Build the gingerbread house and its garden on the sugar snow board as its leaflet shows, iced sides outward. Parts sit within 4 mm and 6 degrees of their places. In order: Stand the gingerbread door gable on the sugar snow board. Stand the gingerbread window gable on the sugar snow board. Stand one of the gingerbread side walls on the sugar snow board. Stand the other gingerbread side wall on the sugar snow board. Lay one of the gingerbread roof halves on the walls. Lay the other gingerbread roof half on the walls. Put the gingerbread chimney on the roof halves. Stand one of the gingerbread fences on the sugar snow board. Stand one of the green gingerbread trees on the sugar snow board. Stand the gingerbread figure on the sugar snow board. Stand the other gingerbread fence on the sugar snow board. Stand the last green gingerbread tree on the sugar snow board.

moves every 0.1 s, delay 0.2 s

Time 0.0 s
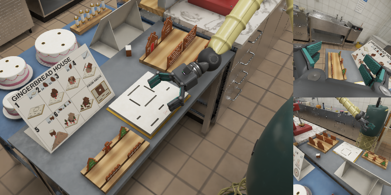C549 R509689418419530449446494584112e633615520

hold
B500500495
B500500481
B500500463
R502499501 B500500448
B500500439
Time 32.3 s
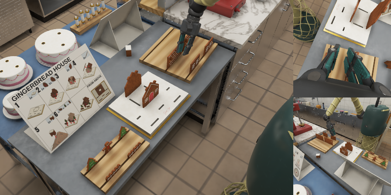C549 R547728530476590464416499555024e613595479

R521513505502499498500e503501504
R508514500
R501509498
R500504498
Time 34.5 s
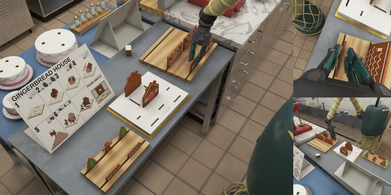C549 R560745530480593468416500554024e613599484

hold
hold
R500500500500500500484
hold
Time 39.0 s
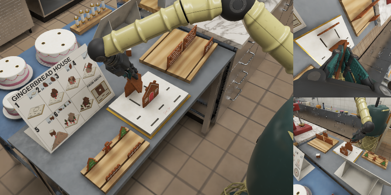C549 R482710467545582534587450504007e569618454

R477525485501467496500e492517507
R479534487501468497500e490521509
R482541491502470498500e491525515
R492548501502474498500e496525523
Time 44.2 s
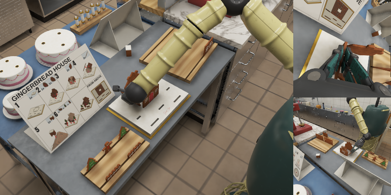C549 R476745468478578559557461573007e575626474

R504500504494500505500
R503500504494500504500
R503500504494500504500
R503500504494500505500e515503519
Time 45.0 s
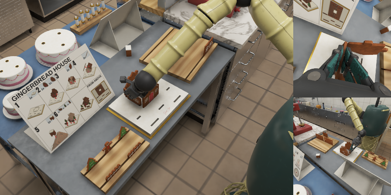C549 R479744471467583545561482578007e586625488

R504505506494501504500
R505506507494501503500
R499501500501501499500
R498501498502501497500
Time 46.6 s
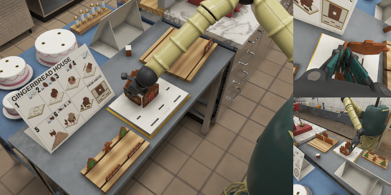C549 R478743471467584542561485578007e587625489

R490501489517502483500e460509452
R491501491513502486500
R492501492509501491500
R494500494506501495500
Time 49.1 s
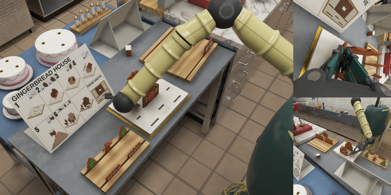C549 R473746466493571570550442564007e564630461

R503498501496499505500
R503498502494500506500
R503498503493500506500
R503498503493500505500
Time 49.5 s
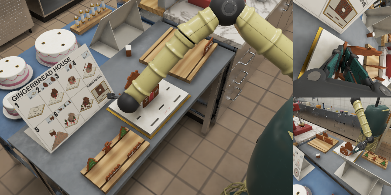C549 R474746466487571569552446566007e566628463

R503498504493500505500e515497521
R503498503493500505500e515498521
R504498504493500505500
R504499503493500505500
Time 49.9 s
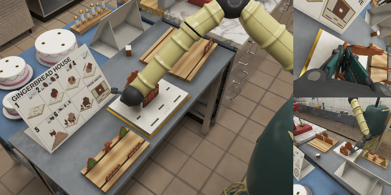C549 R475745467481576562555457571008e572626470

R503499503494500505500
R503499504494500505500
R503500504494500505500
R503500505493501505500
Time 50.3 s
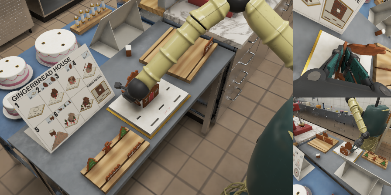C549 R477744469475580554558467575007e578624477

R503500504494500505500e514503519
R504500504494500505500
R504501504494500505500
R503502504494501504500
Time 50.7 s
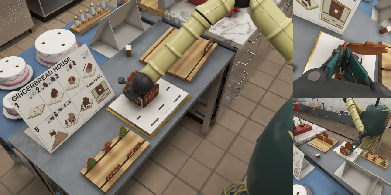C549 R478744470469583547560478577007e583624484

R503503504494501504500
R503504505494501504500
R504506505494501504500
R504507506494501504500
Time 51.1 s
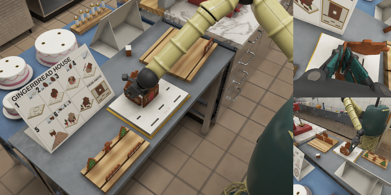C549 R479744472463584540561489579008e589625490

R499501499501500499500
R497502498502501497500
hold
hold
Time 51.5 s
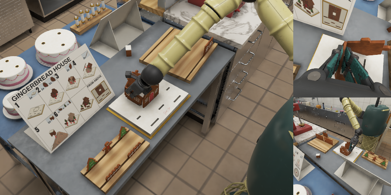C549 R480744472459584536560494580008e591625493

R500502502499502500500
hold
hold
R499500500
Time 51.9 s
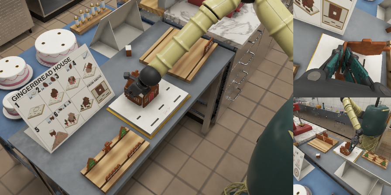C549 R480744472461584537560493579008e590625492

R498496499499502500500
R495496496502502497500
R492498492507502493500e479499479
R489501489512502488500e466501466
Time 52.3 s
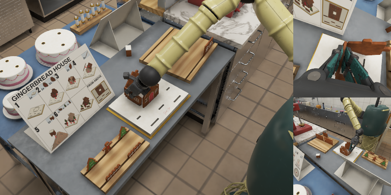C549 R479743472462584538561492579008e590625492

R488502488516501483500e458502454
R489501488518501482500e457505449
R490501488517502484500e460510451
R491501491514502487500e468511460
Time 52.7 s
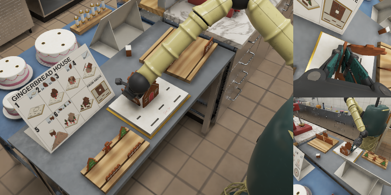C549 R476743469477582552558469575007e578625478

R492501492510501491500
R495500494505500495500
R498500497
hold
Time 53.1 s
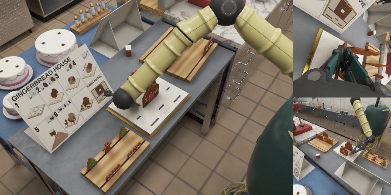C549 R472744464494572569551443565007e564629460

hold
hold
hold
hold
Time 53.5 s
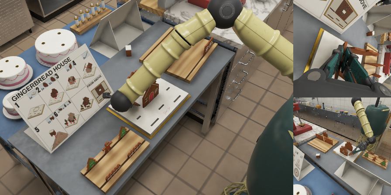C549 R471744464494572569550442564007e563629460

hold
R502500501501500500500
R504501503
R504502504
R503503503
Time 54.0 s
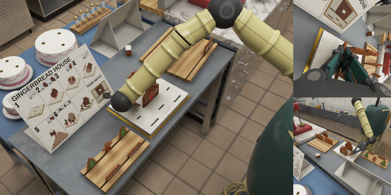C549 R472744464494572570550442564007e564629460

R502504502
R501504501
hold
R499501501
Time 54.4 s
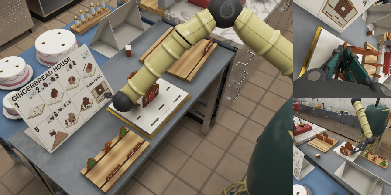C549 R473746466494572570550442564007e564629460

R499500501501499501500
R501501500501498502500
R502500498501497503500
R503499498501497504500
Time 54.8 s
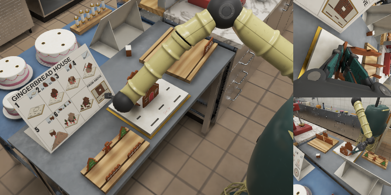C549 R473746466493571570550442564007e564629460

R504499500499498504500
R503498502496500505500e510496514
R503497503494500506500
R503497503493500505500
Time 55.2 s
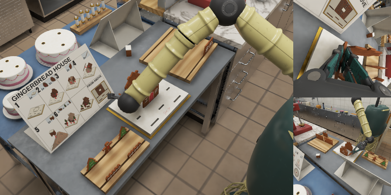C549 R474746466487571569551445566007e565627460

R503497502493500505500
R503498503493500505500
R504498504493500505500
R504499504493500505500
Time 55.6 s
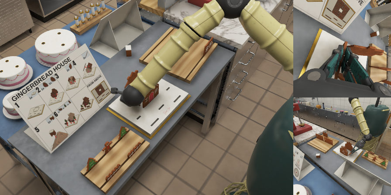C549 R475745467481576562555456571007e571625468

R503499503494500505500e514500518
R503499503494500505500
R503499504494500505500
R503499504494500505500
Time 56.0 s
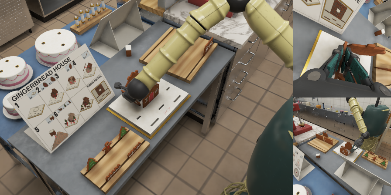C549 R477745469475580555558467575007e576624475

R503499504494500505500
R503500503494500505500
R503500504494500504500
R503501504494500504500
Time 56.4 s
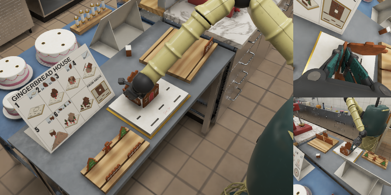C549 R478744470469582548560478577007e582623482

R504502504494501504500e513505518
R504503505494501504500
R504504505494501504500
R504506505494501504500
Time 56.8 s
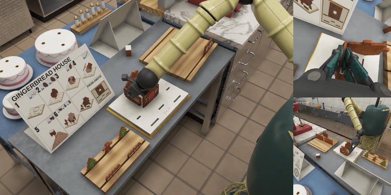C549 R479744472464584541561488579008e587624488

R504507505494501504500
R499501499501501498500
hold
hold
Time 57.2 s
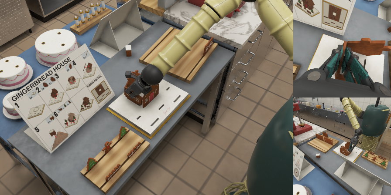C549 R480744473458584535560497580009e593625494

hold
R500501502
hold
R499502500499502500500
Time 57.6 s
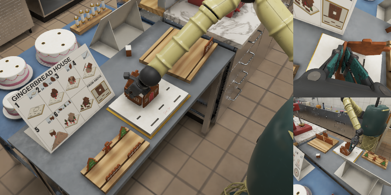C549 R480744472461584538560492580008e590624491

R500504502497502501500
R502505504496501503500
R502507505496501503500
R502508505496501502500
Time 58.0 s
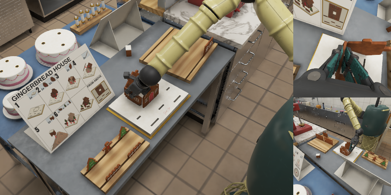C549 R480744472461585536561494579009e591624492

R499500500500500500500
hold
hold
hold
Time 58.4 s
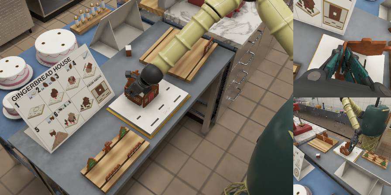C549 R480744472458584534559496581008e593624494

hold
hold
R499496500500501500500
R498493498501501499500
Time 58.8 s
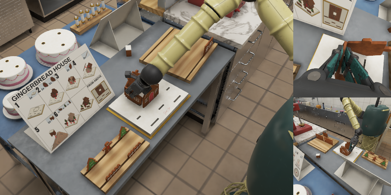C549 R480744473459584534559496580008e592624493

R495494495504502496500
R492499491509502491500e474498473
R489502488515501485500e461500459
R489503488519501482500e454502448
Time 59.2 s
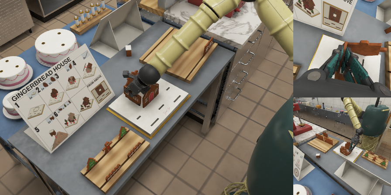C549 R479742472463584539560490579007e590622490

R490502488520502481500e454506445
R491501489518502482500e458512450
R491501490514501487500e469515465
R492502491509501492500e479516481
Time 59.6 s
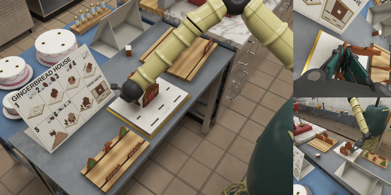C549 R474743467485578561555455571007e574623471

R496501495505500496500e489513495
Re497508504
hold
R500500499
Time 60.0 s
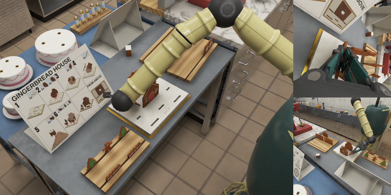C549 R472743464493571570550442564007e564629461

hold
hold
hold
hold
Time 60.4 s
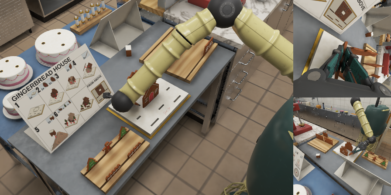C549 R472743464493571570549442564007e564630462

R502502500500501499500
R503503501
R503504502500501500500
R503504502
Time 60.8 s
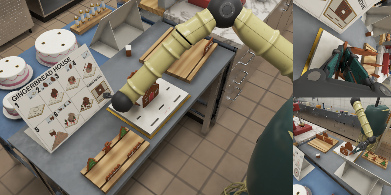C549 R472744464494571570550441564007e564630462

R502504502
R501504501e499504503
R500503501e499504503
hold
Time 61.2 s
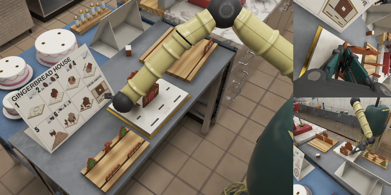C549 R473746465494571570550441564007e564631463

R500500501501499501500
R500500500502498502500
R502500499502498503500
R503500499501498503500
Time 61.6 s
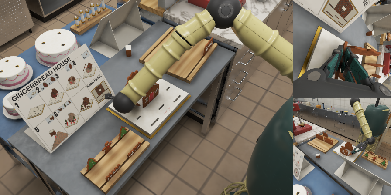C549 R473746466493570571550441564007e564632463

R503499500499498504500
R503498501496499505500
R503497502493500506500
R504497503492500506500e515496521
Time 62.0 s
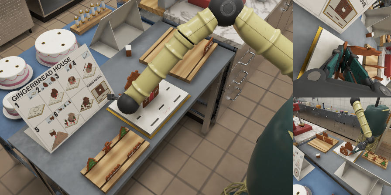C549 R474746465487570570551444565007e565630463

R503497503493500505500e515498521
R503498503493500505500
R503498503493500505500
R503498504494500505500
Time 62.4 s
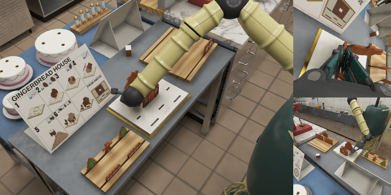C549 R475745467481576563555455570007e571628471

R503499503494500505500
R503499503494500505500
R504499504494500505500
R504499504493500505500
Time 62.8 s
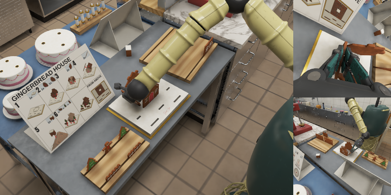C549 R477744468476579556558466574007e577626478

R503499504493500505500e514503519
R503500504494500505500e513504518
R503501504494500505500e513503516
R503501504494500505500e513504516
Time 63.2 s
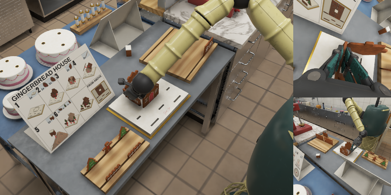C549 R478744470470582548560477577007e583626485

R504502504494501504500e513504516
R504503505494501504500e512505515
R504504505494501504500e512506515
R503505505494501504500e512507515
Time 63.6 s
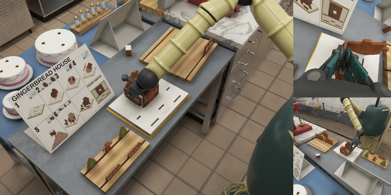C549 R479744472464584541561488578008e588627492

R504507505494501504500e511508515
R499501499501500499500e496499496
R498502498503501496500
hold
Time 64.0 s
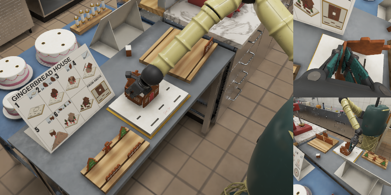C549 R481744473458584535560496580008e593629498

R499501501499502500500
hold
hold
R499503500499502500500
